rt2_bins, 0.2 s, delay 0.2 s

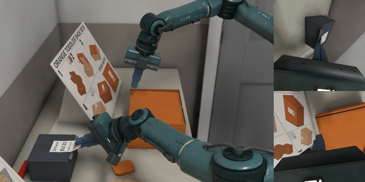R 585 -226 147, 26 4 -97, -96 -8 -26, 0. L 704 38 92, 85 -20 -49, 51 3 86, 0. Base. Camera 476 757 655, 9 -87 -48, -99 -11 0

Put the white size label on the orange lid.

0 128 128 128 128 128 128 255 131 127 149 128 128 128 254 128 128 128
